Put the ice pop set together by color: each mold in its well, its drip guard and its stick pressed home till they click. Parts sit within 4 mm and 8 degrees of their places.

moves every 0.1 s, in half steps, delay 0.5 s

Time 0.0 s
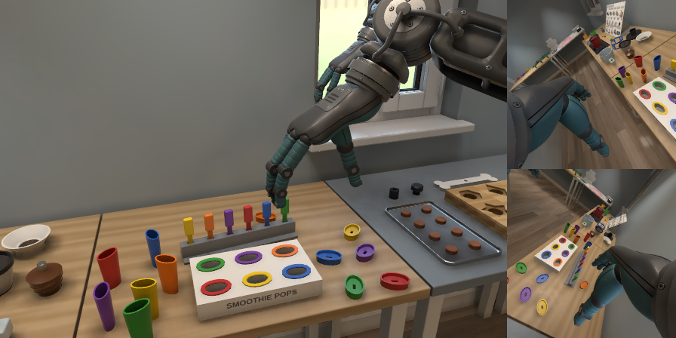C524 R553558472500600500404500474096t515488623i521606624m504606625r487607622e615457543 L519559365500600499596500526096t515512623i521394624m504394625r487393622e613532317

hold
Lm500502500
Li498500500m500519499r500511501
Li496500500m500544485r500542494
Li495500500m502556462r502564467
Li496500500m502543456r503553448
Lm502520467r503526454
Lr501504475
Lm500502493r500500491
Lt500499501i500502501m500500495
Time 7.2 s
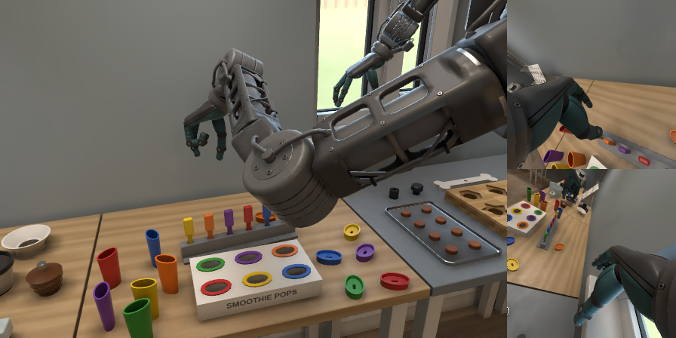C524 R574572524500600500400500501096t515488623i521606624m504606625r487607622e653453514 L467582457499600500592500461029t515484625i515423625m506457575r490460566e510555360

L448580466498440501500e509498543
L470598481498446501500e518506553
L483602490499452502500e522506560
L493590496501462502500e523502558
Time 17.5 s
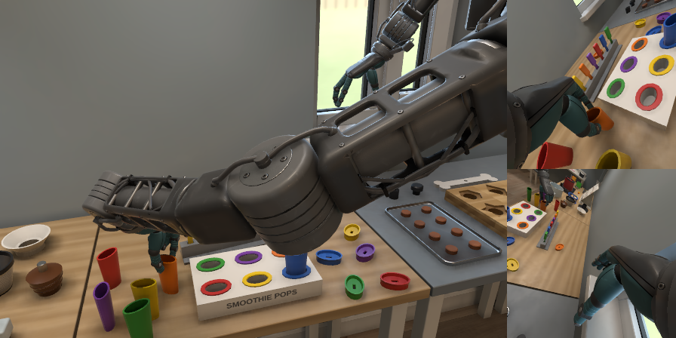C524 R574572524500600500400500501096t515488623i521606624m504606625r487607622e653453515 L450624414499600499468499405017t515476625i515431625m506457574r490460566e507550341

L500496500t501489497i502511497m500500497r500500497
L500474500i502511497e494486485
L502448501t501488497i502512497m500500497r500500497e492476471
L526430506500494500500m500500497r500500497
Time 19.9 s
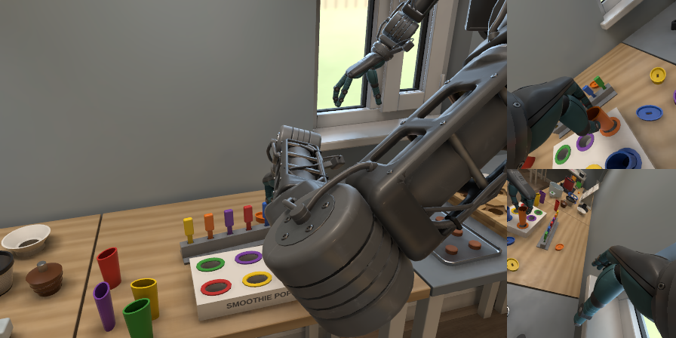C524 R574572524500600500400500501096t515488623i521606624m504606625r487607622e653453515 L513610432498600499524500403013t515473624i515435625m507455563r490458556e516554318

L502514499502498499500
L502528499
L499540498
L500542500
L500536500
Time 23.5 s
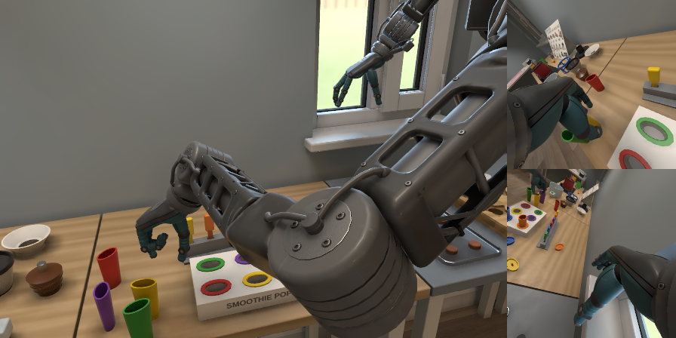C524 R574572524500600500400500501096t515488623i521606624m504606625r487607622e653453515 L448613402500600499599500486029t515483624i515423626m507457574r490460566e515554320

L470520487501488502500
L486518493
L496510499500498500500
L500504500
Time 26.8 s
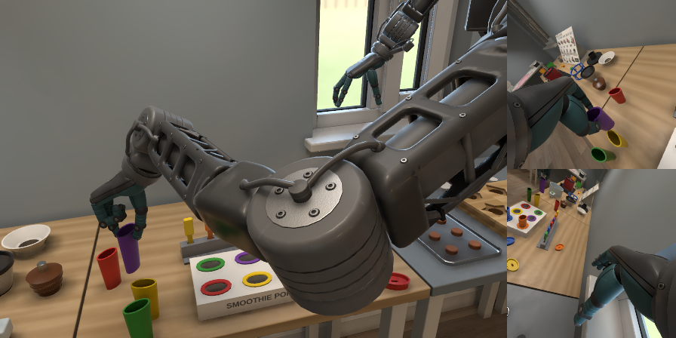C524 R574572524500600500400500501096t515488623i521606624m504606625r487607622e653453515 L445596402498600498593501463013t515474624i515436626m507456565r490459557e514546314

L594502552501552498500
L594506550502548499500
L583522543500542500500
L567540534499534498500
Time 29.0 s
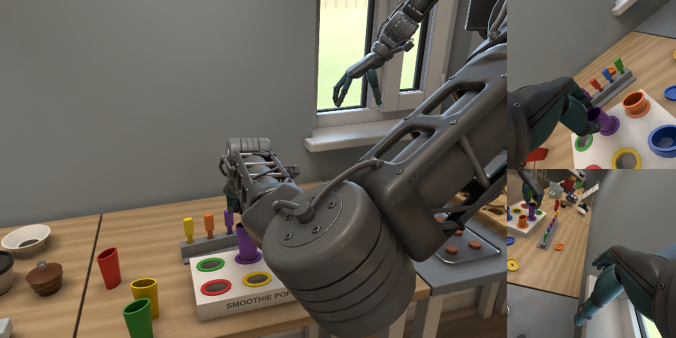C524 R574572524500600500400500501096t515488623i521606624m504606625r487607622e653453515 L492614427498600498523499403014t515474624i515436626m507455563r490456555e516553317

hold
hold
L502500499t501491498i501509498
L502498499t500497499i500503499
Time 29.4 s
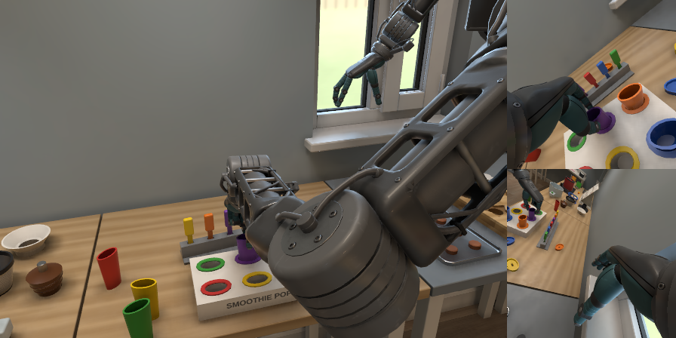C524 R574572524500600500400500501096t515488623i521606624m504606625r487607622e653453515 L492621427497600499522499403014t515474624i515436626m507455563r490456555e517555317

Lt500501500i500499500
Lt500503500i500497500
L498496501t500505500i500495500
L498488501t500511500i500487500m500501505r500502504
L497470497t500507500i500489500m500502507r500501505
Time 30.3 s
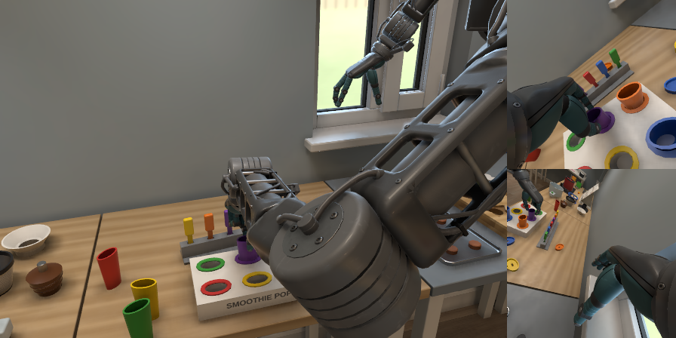C524 R574572524500600500400500501096t515488623i521606624m504606625r487607622e653453515 L492620427497600499522499403022t515480624i515430626m507456564r490457556e517555317

R500500500 L415498421502478499500i500501500m500500502
L417500420502476499500
L415500419500474500500e505470470
L415500421500474500500
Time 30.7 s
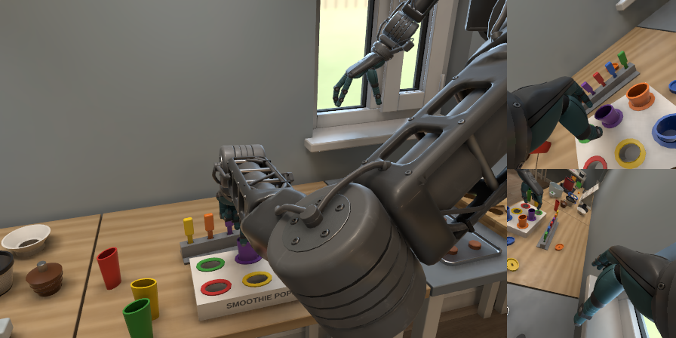C524 R574572524500600500400500501096t515488623i521606624m504606625r487607622e653453515 L484613419497600498528499404029t515484624i515422626m506457572r490460565e517549311

L418500422500476500500
L426502428500480500500
L434504436500482500500
L448510449500486500500
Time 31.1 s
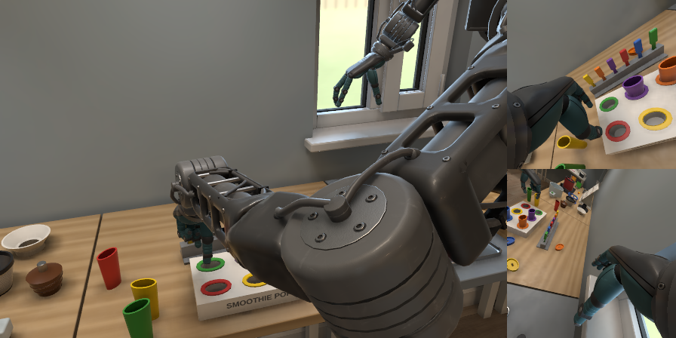C524 R574572524500600500400500501096t515488623i521606624m504606625r487607622e653453515 L463613399498600499547500412028t515483624i515423626m506457574r490459566e519543303

L461518462500492500500
L476522479501496502500
L489518490
L497510497
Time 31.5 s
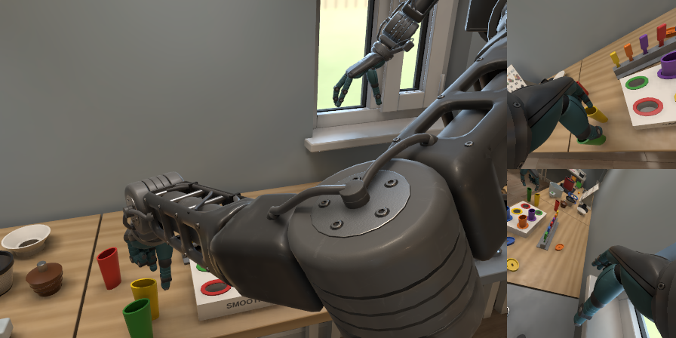C524 R574572524500600500400500501096t515488623i521606624m504606625r487607622e653453514 L448613384499600499560500420028t515483624i515423626m506457574r490459566e520540300

hold
hold
L500500500
hold
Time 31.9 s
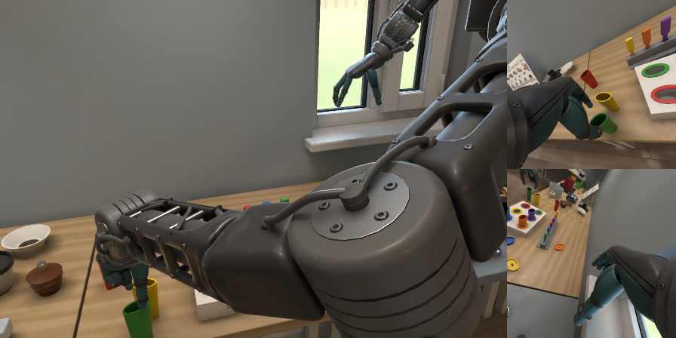C524 R574572524500600500400500501096t515488623i521606624m504606625r487607622e653453514 L443617380499600499562500422028t515483624i515423626m506457574r490459566e520542301

hold
L500514500498498499500t500495500i500506500
L500526500
L502530499t500495500i500506500
L502526499t500496500i500507500
L500518500t500496500i500507500
L500510500t500496500i500507500
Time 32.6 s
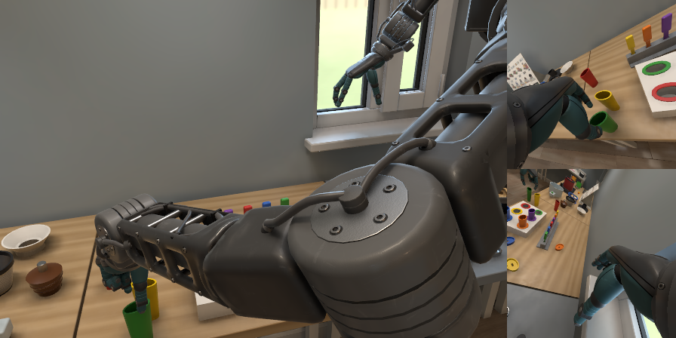C524 R574572524500600500400500501096t515488623i521606624m504606625r487607622e653453514 L443617380498600499562500422028t515483624i515423626m506457574r490459566e520542302

Lt500496500i500507500
Lt500499500i500503499
Lt500496499i500507498m500500499
Lt501491498i502510497m500500497r500500497
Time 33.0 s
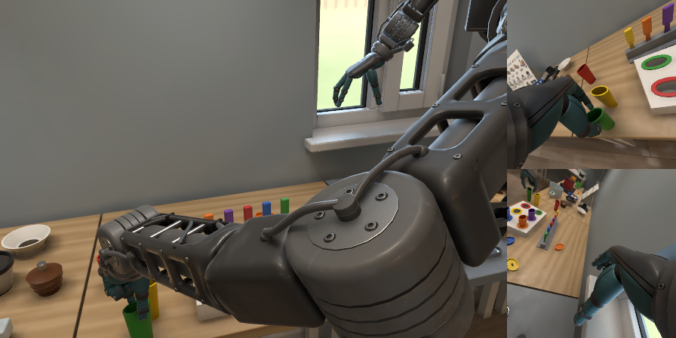C524 R574572524500600500400500501096t515488623i521606624m504606625r487607622e653453514 L443623380499600498563499422019t515477624i515431626m506457574r490459566e519545303

Lt501487497i502512497
L500494500m500500497
L501470502500502500500t501486497i501512497m500500497r500500497
L501440504500506500500t501487497i501512496m500500497
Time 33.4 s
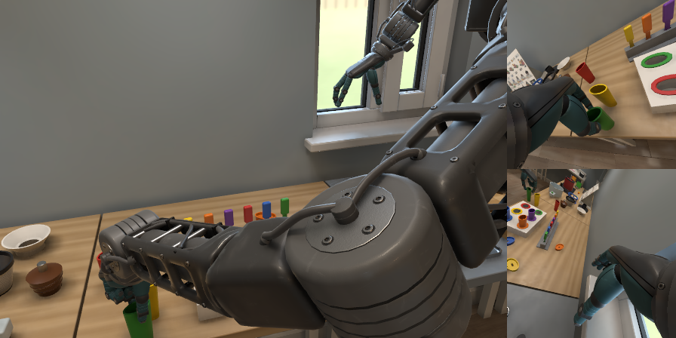C524 R574572524500600500400500501096t515488623i521606624m504606625r487607622e653453514 L443624380499600498563499422015t515476625i515436626m506457574r490459566e520545303

L508410514500512500500m500500497r500500497
L521398534500518500500
L541422564500522500500t501488497m500500497r500499497e490478501
L560458590500526500500e483498521
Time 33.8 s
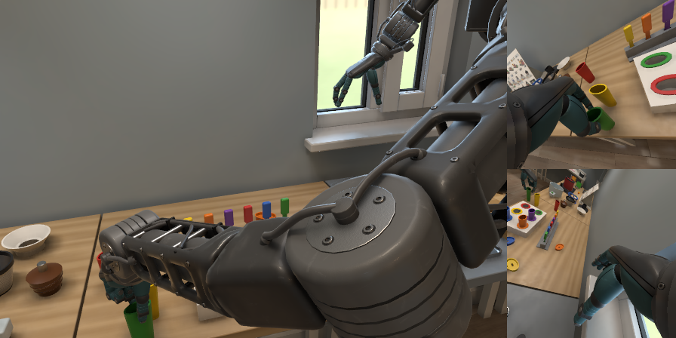C524 R574572524500600500400500501096t515488623i521606624m504606625r487607622e653453514 L444622380499600498562499422013t515475624i516437626m506456571r490459563e520544303

L570484604500528500500e480514534
L573498607502528499500m500500497r500499498
L567504600502524499500
L560510590499520498500
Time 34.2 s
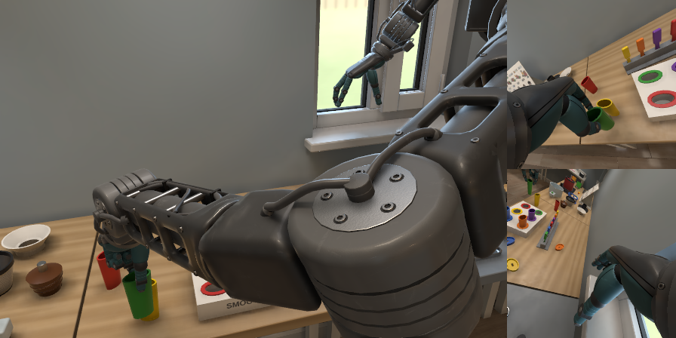C524 R574572524500600500400500501096t515488623i521606624m504606625r487607622e653453515 L447604385498600498554500416013t515475624i515437626m506456568r490459560e518538300

L547524569499516498500m500499499r499499499
L530538546500512500500
L516540523
L506530509502504499500
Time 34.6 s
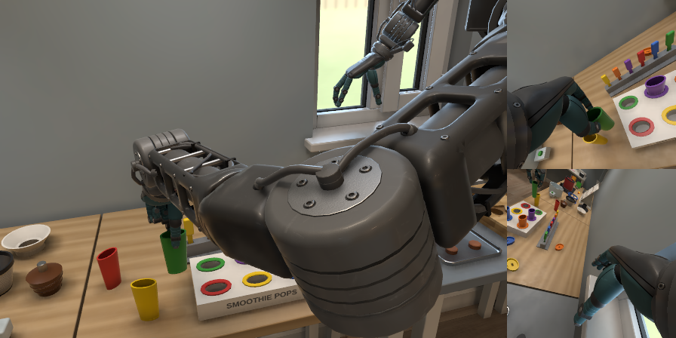C524 R574572524500600500400500501096t515488623i521606624m504606625r487607622e653453514 L463601410498600499534500406013t515475624i515437625m506456564r490458557e514542309

hold
L499504498
hold
hold
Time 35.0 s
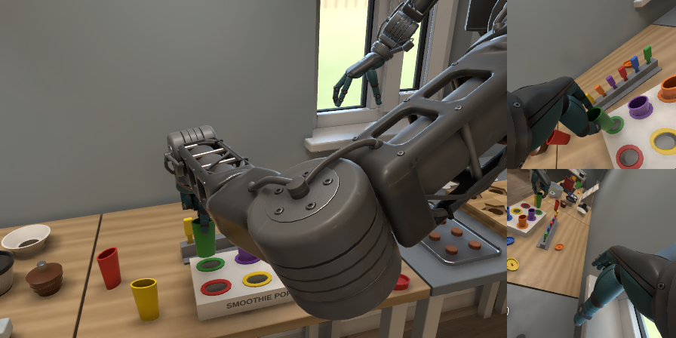C524 R574572524500600500400500501096t515488623i521606624m504606625r487607622e653453514 L471607421498600499526499403014t515475624i515437626m506455563r489457556e513548317

L500500500
hold
hold
L499506502498500501500
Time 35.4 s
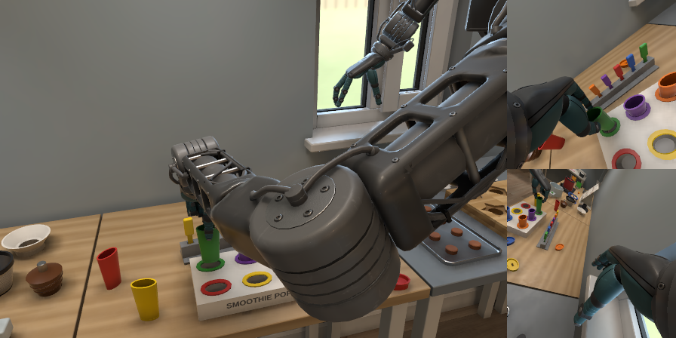C524 R574572524500600500400500501096t515488623i521606624m504606625r487607622e653453514 L471610421499600499525500403014t515475624i515437626m506455563r489457556e513549317

L497514503496500501500
L499528502
L501540502
L500542500
L500536500
L500524500
L500512500
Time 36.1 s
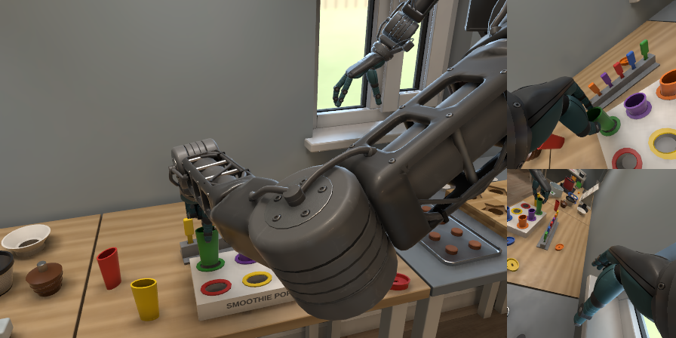C524 R574572524500600500400500501096t515488623i521606624m504606625r487607622e653453514 L471613422498600498525498403014t515475624i515437626m506455563r489457556e513550319

L499506498
hold
hold
L500500500t500491498i501509498
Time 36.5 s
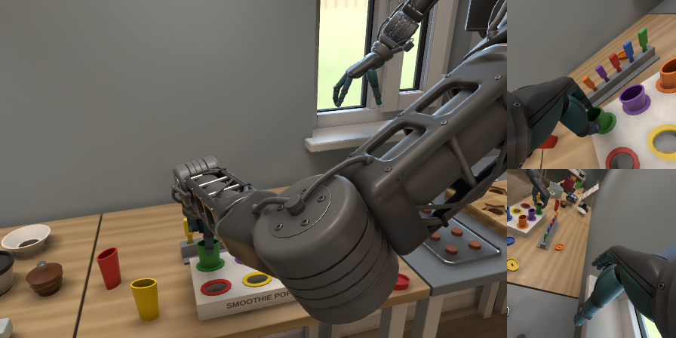C524 R574572524500600500400500501096t515488623i521606624m504606625r487607622e653453514 L471621422498600498524498403014t515475624i515437625m506455563r489457556e514553320

L500498500t500497499i500503499
Lt500501500i500499500
Lt500503500i500497500
L500496500t500505500i500495500
L500488500t500511500i500486499m500500502r500502504
L498472499t500507500i500489500m500501507r500501505
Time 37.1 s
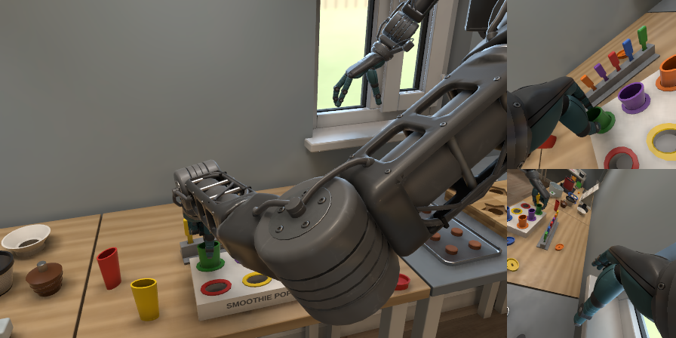C524 R574572524500600500400500501096t515488623i521606624m504606625r487607622e653453514 L471621422498600498524498403014t515475624i515436626m506455563r489457556e514553320

L490458492t500503500m500501509r501501505e491476488
L463462468500504500500r501501506
L437476440500508500500m500500505
L423490427502512499500r500501504
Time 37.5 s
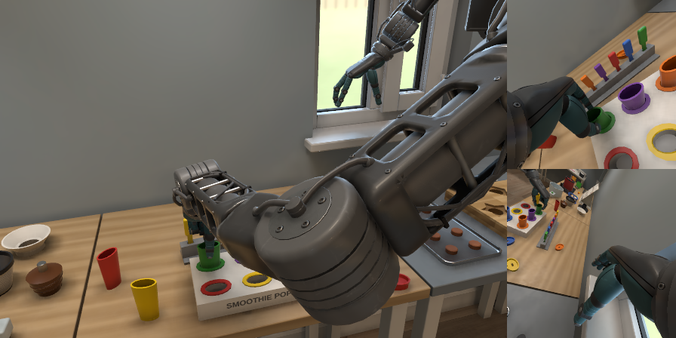C524 R574572524500600500400500501096t515488623i521606624m504606625r487607622e653453514 L471621422498600498525498403020t515479624i515433626m506455563r489457556e514552320

L423498427502514499500
L430502436502512499500
L440504443500510500500
L453510454500508500500
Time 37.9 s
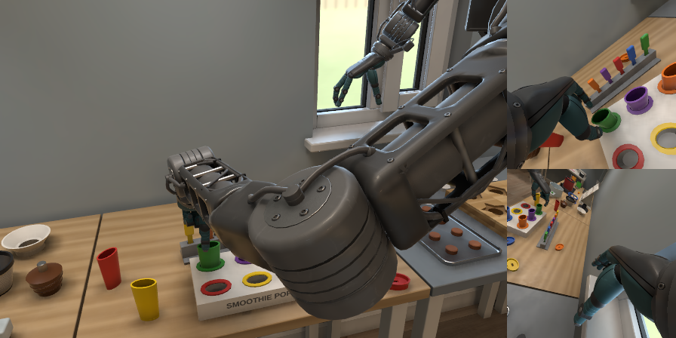C524 R574572524500600500400500501096t515488623i521606624m504606625r487607622e653453514 L465614417498600498523498403029t515484624i515423626m506456572r490459563e513547316

L464516466501506502500
L478520479
L489518490
L498512499
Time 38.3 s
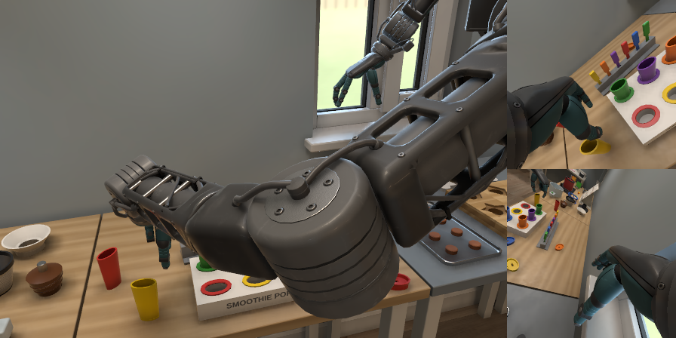C524 R574572524500600500400500501096t515488623i521606624m504606625r487607622e653453514 L448613400499600499513499401029t515484624i515423626m506456574r490460566e512546316

hold
hold
hold
hold
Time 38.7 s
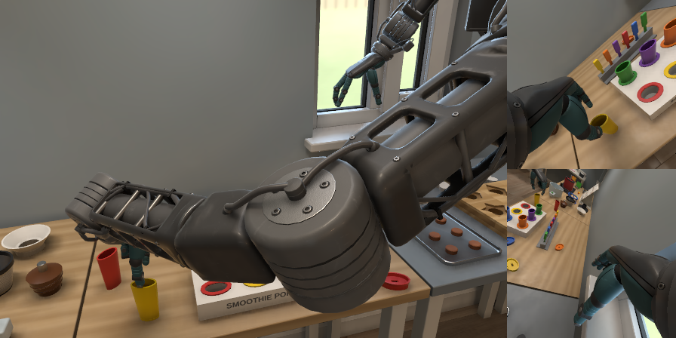C524 R574572524500600500400500501096t515488623i521606624m504606625r487607622e653453514 L443616395498600500510500400029t515484624i515423626m506456574r490459566e512548318

L500512500t500495500i500506500
L499526498
L500530500499502498500i500506500
L500524500t500496500i500506500
L500516500t500496500i500506500
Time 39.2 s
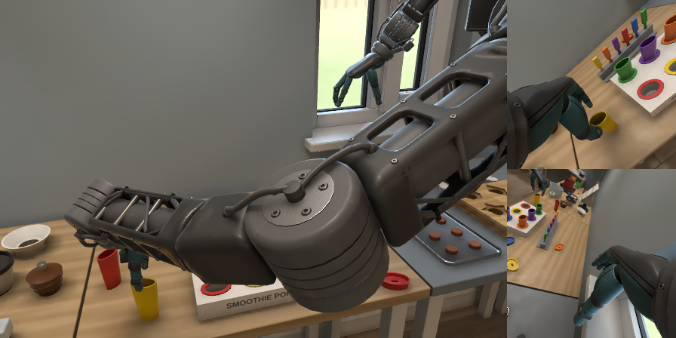C524 R574572524500600500400500501096t515488623i521606624m504606625r487607622e653453514 L443617395498600499510500401029t515484624i515423626m506456574r490459566e512548319

L499510498i500506500
Lt500496500i500507500
Lt500496500i500507500
Lt500499500i500503499
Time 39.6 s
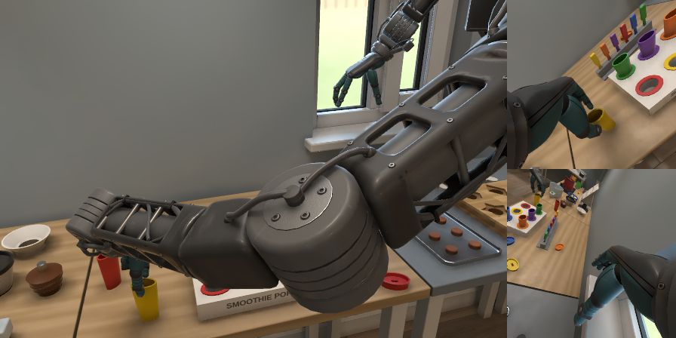C524 R574572524500600500400500501096t515488623i521606624m504606625r487607622e653453514 L443622395499600499509499400022t515479624i515429626m506456574r490459566e512550321

Lt501495499i501506498
Lt501490498i502510497m500500497r500500497
L500496500t501487497i502511497
L502472501500498500500m500500497r500500497
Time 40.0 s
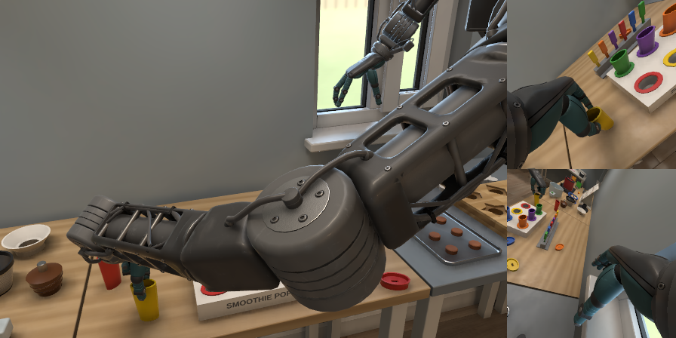C524 R574572524500600500400500501096t515488623i521606624m504606625r487607622e653453514 L443624395499600499509499400015t515476624i515435626m506456574r490459566e512551322

L507446502t501487497i502512496m500500497r500500497e497472472
L533430508500496500500m500500497
L568430515500494500500m500500497r500500497
L599456522500492500500
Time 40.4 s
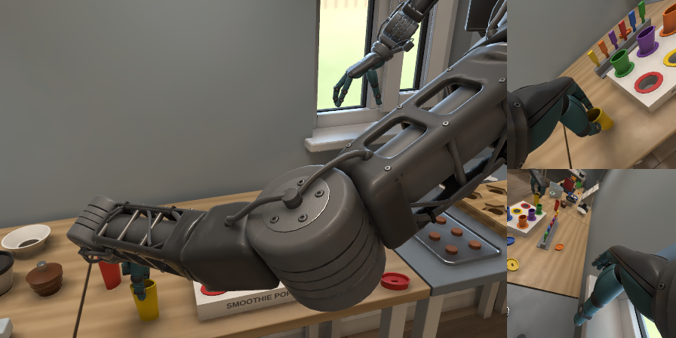C524 R574572524500600500400500501096t515488623i521606624m504606625r487607622e653453514 L443624395499600499509499400014t515476624i516437626m507456573r490459564e512551321

L614484526500490500500m500500497r500499497
L622498531499490498500
L620500531501490498500
L608500528502492499500i501512497m500500497r500499498
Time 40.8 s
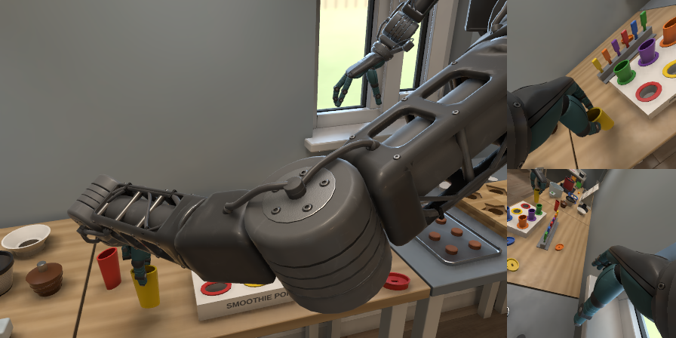C524 R574572524500600500400500501096t515488623i521606624m504606625r487607622e653453514 L448612396498600499512499401013t515475624i516437625m507456569r490459561e514544312

L599502524501494498500
L582502520499494498500
L562502517m500499499r500499499
L540506510
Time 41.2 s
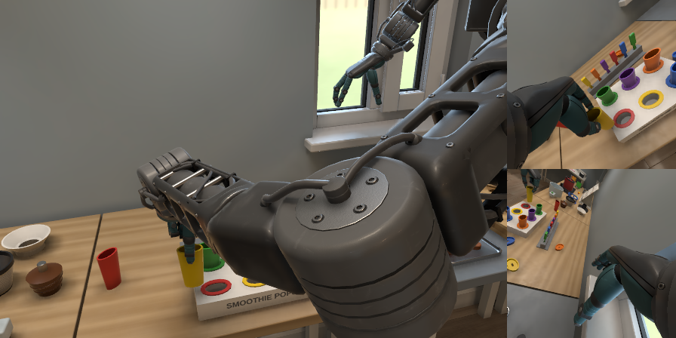C524 R574572524500600500400500501096t515488623i521606624m504606625r487607622e653453514 L472608402498600498519499402014t515475624i516437625m507456566r490459558e519541301

L524508506
L511504503502500499500
hold
hold
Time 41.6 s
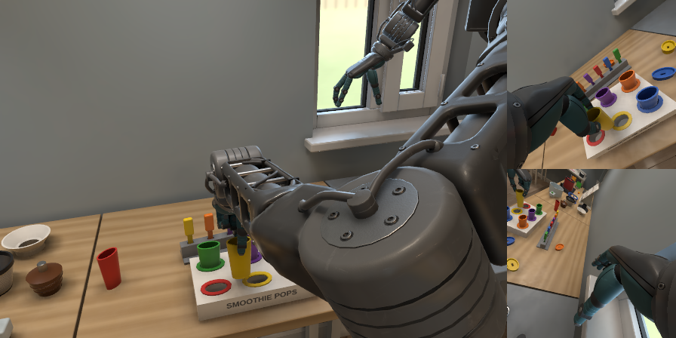C524 R574572524500600500400500501096t515488623i521606624m504606625r487607622e653453514 L493609407498600499524499403014t515475624i516437626m507456563r490457556e522542299

hold
hold
L498506501498500501500
L498512501496500501500
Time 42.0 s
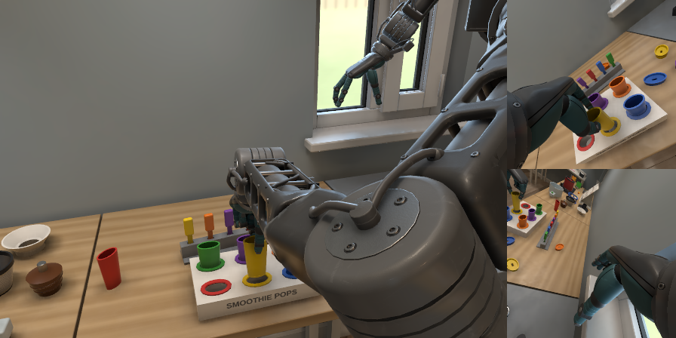C524 R574572524500600500400500501096t515488623i521606624m504606625r487607622e653453514 L497610408498600499524500403014t515475624i516437626m507455563r490457555e523543299

L498528501
L500540500
L500542500
L500534500
L500524500
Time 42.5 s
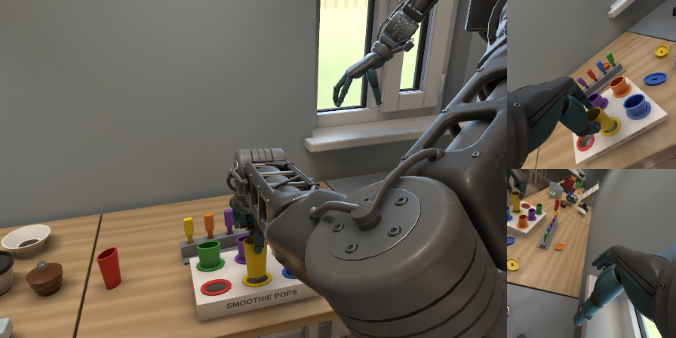C524 R574572524500600500400500501096t515488623i521606624m504606625r487607622e653453514 L496611408498600498524499403014t515475624i516437626m507455563r490457555e522544299

L500514500
hold
hold
hold
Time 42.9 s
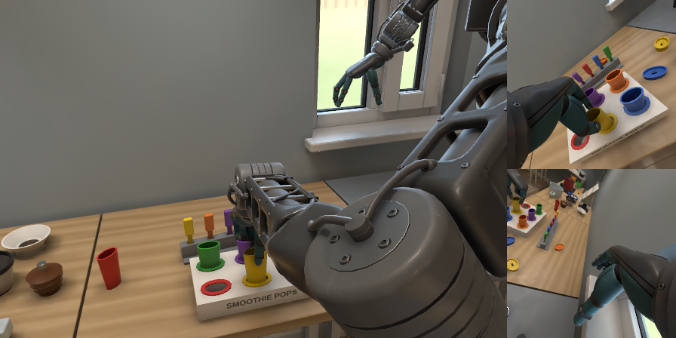C524 R574572524500600500400500501096t515488623i521606624m504606625r487607622e653453514 L496619408498600498524498403014t515475624i516437626m507455563r490457555e523547301

Lt501494499i501506498
L500498500t500499500i500501500
Lt500502500i500498500
L500498500t500504500i500496500
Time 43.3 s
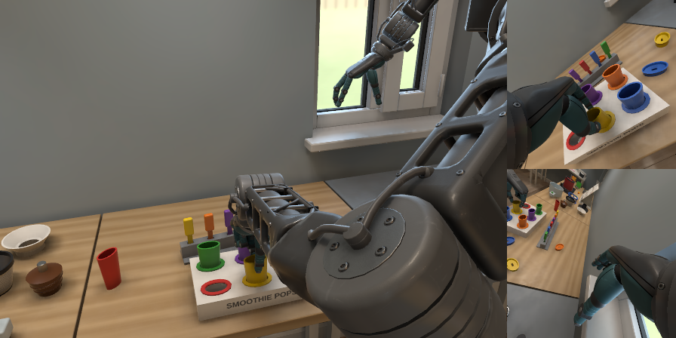C524 R574572524500600500400500501096t515488623i521606624m504606625r487607622e653453514 L496621408498600498524498403014t515475624i516437626m507455563r490457555e523548301

L500496500t500510499i500487499m500500502r500501503
L498488501t500511500i500487499m500501507r500501505
L494470500500498500500t500505500i500491500m500502508r500501505e493482496
L484456502500496500500t500500501m500501507r500501505
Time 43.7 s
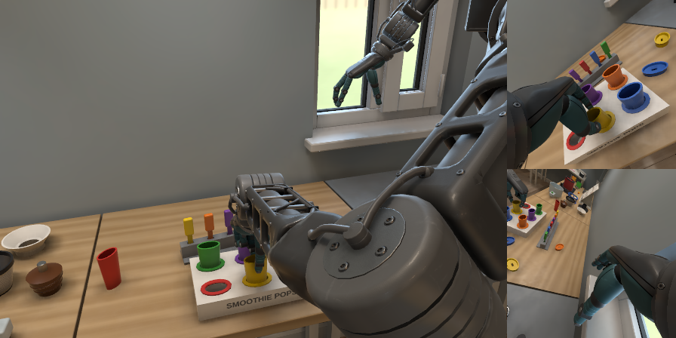C524 R574572524500600500400500501096t515488623i521606624m504606625r487607622e653453514 L496621408498600498524498403016t515476625i515435626m507455563r490457555e523548301

L446464508500488500500t500497500m499500505r500501505
L406480514500480500500t500498500i500501500r500501505
L385490517502472499500m500500502r500501503
L382498516500468500500m500500501r500501502
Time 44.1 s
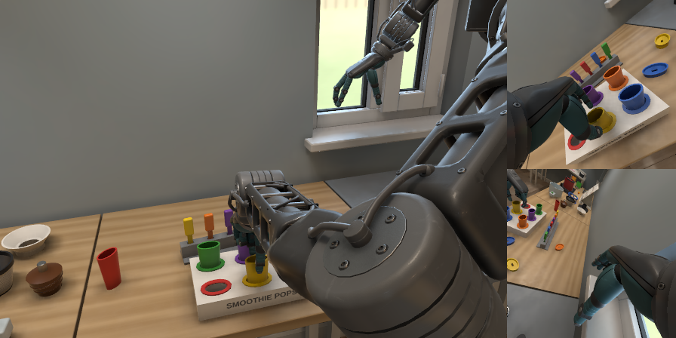C524 R574572524500600500400500501096t515488623i521606624m504606625r487607622e653453515 L496618408498600498525498403031t515486624i515423625m507456569r490458560e523546301

L387502517500464500500
L387500519501462502500
L385500517501460502500
L384500515501460502500e472508569
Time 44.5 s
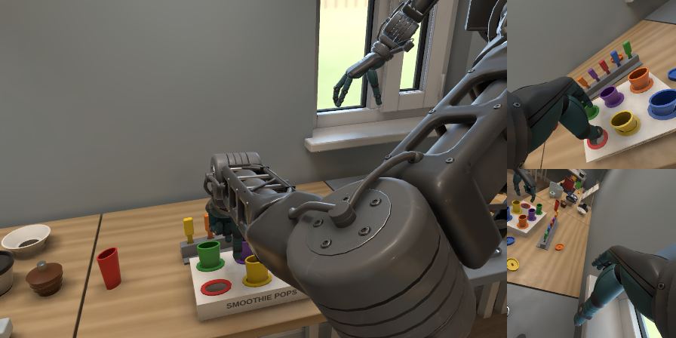C524 R574572524500600500400500501096t515488623i521606624m504606625r487607622e653453515 L475612411498600498541499409029t515483624i515423626m506457574r490459565e519546306

L385500517501462502500e472502575
L387500517501464502500
L395502517501468502500
L406506514501474502500
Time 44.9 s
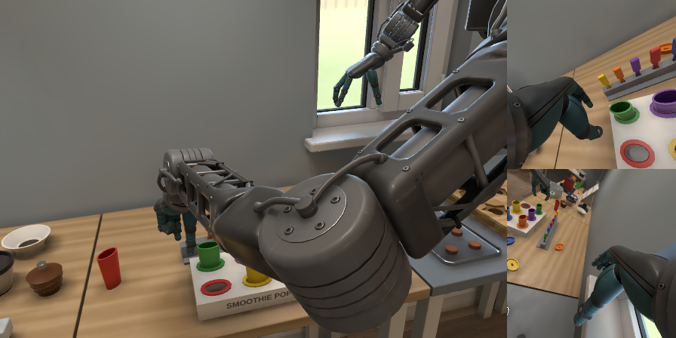C524 R574572524500600500400500501096t515488623i521606624m504606625r487607622e653453515 L453612414499600498562499422029t515483624i515423626m506457574r490460566e514551319

L424512509501482502500
L442518507499488502500
L466520505499492502500
L485518504
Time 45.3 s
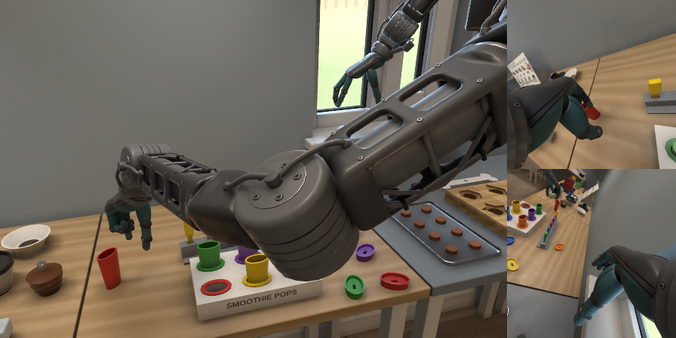C524 R574572524500600500400500501096t515488623i521606624m504606625r487607622e653453515 L429612418500600498580499441029t515483624i515423626m506457574r490460566e508551337

L496514499501498502500
L498504501501498502500
L499500498
hold
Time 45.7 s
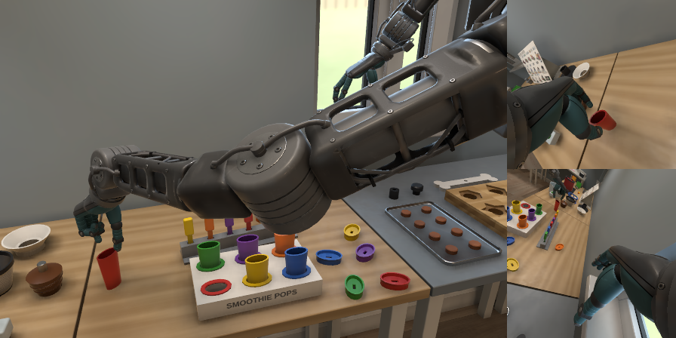C524 R574572524500600500400500501096t515488623i521606624m504606625r487607622e653453515 L416616420500600498586499450029t515483624i515423626m506457574r490460566e506549351

hold
hold
L501514502496498501500t500495500i500505500
L501526502493496504500
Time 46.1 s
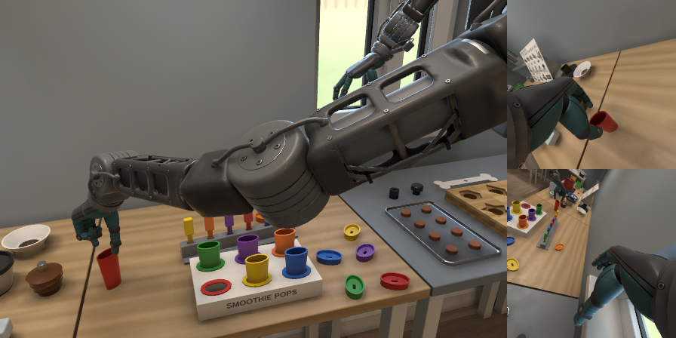C524 R574572524500600500400500501096t515488623i521606624m504606625r487607622e653453515 L416617420499600499587500450029t515483624i515423626m506457574r490460566e506549353

L502528501i500506500
L502526499498498501500t500496500i500506500
L500518500t500496500i500506500
L501508502t500496500i500506500
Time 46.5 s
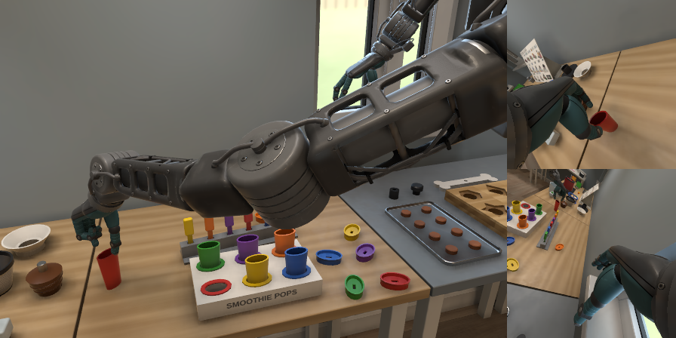C524 R574572524500600500400500501096t515488623i521606624m504606625r487607622e653453515 L416619420498600497587500451026t515481625i515425626m506457574r490460566e506550353

L500502500t500495500i500506500
L499502498t500495500i500506500
Lt500498499i500503499
Lt500494499i500507498m500500499r500500499
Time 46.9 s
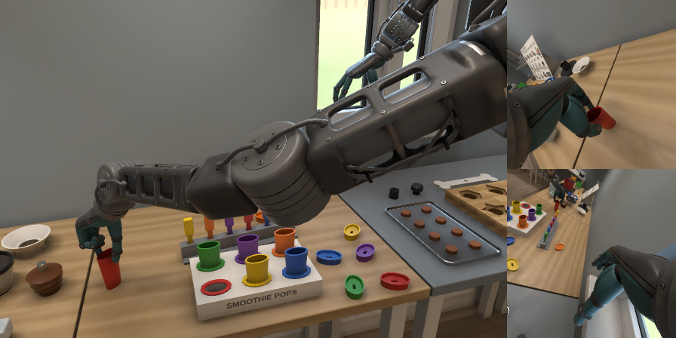C524 R574572524500600500400500501096t515488623i521606624m504606625r487607622e653453515 L416624420498600495588500453018t515477625i516431626m506457574r490460566e507551356

Lt500490497i501510496m500500497r500500497
L500496500t500488497i501511497
L502474499500504500500t501487497i502512497m500500497r500500497
L506450498500508500500m500500497r500500497
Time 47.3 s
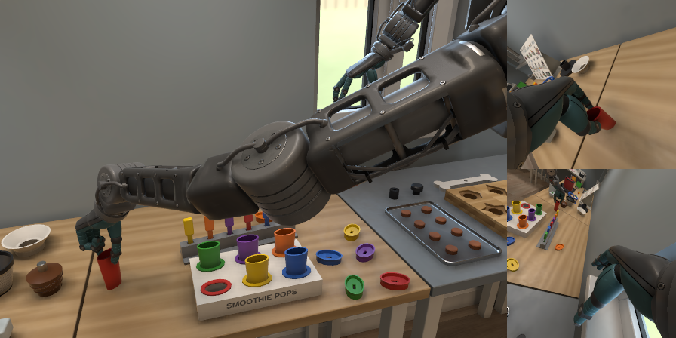C524 R574572524500600500400500501096t515488623i521606624m504606625r487607622e653453515 L416624420498600495588500452014t515475625i515435626m506457574r490460566e507551357

L529432491500516500500m500500497e491486426
L558428483500526500500m500500497r500500497
L586454474499536498500
L604482469501542498500m500500497r500499497
